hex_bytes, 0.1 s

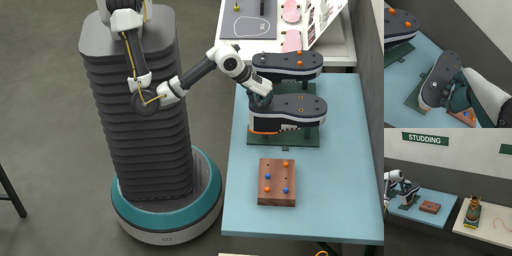R 137 1155 1269, -1 100 -1, 99 0 -11, 14, tips 15 26 125, 15 68 126, 7 42 71, -10 40 62, -22 40 56. Base. Camera 1338, -6 70 71, 100 8 0

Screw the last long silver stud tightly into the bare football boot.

80680080A7FE8035B8DB78008008008008008008018068138007FF80E800800800800800800
